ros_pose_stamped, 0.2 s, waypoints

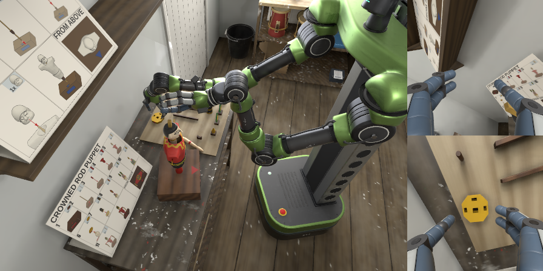R 795 -292 815, 1 1 -100, -81 59 0, 72, tips 0 -45 145, 12 44 147, -12 44 147. L 712 75 1226, 99 10 5, 9 -42 -90, 69, tips 0 44 146, 12 -42 146, -12 -42 147. Base. Camera 655 703 1877, -6 -60 -80, -99 14 -4
right_pose: {position: {x: 0.7952, y: -0.2921, z: 0.8154}, orientation: {x: -0.451, y: 0.892, z: 0.001, w: 0.004}}
right_gripper: {position: 0.0719}
right_thumb: {thumb_x: 0.0000, thumb_y: -0.0449, thumb_z: 0.1454}
right_index: {index_x: 0.0115, index_y: 0.0439, index_z: 0.1467}
right_middle: {middle_x: -0.0115, middle_y: 0.0443, middle_z: 0.1467}
left_pose: {position: {x: 0.7123, y: 0.0745, z: 1.2261}, orientation: {x: -0.599, y: 0.338, z: -0.594, w: 0.417}}
left_gripper: {position: 0.0685}
left_thumb: {thumb_x: 0.0000, thumb_y: 0.0435, thumb_z: 0.1458}
left_index: {index_x: 0.0115, index_y: -0.0424, index_z: 0.1463}
left_middle: {middle_x: -0.0115, middle_y: -0.0417, middle_z: 0.1468}
base: {forward: 0.0000, left: 0.0000, turn_left: 0.000}

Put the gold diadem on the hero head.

right_pose: {position: {x: 0.7950, y: -0.2919, z: 0.8107}, orientation: {x: -0.457, y: 0.890, z: -0.001, w: 0.000}}
right_gripper: {position: 0.0721}
right_thumb: {thumb_x: 0.0000, thumb_y: -0.0444, thumb_z: 0.1454}
right_index: {index_x: 0.0115, index_y: 0.0434, index_z: 0.1466}
right_middle: {middle_x: -0.0115, middle_y: 0.0446, middle_z: 0.1467}
left_pose: {position: {x: 0.6897, y: 0.0985, z: 1.2163}, orientation: {x: -0.679, y: 0.218, z: -0.607, w: 0.350}}
left_gripper: {position: 0.0681}
left_thumb: {thumb_x: 0.0000, thumb_y: 0.0435, thumb_z: 0.1459}
left_index: {index_x: 0.0115, index_y: -0.0425, index_z: 0.1463}
left_middle: {middle_x: -0.0115, middle_y: -0.0421, middle_z: 0.1468}
base: {forward: -0.0001, left: -0.0001, turn_left: 0.000}
